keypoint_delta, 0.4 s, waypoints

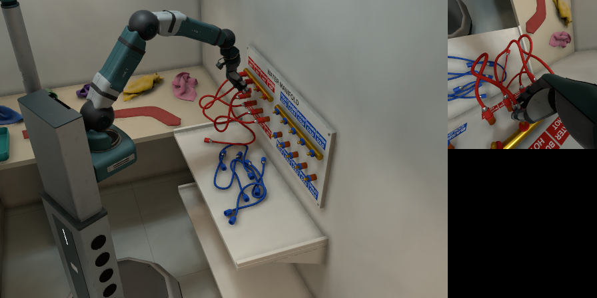R 81 931 1676, 62 73 -29, -35 59 73, 14, tips 14 31 126, 22 60 128, 3 60 129. Base. Camera 2046, 0 59 81, 100 0 0

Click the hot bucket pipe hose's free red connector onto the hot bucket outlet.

R500502498502503514512488495t502529490i498486496m502485494 B500500500
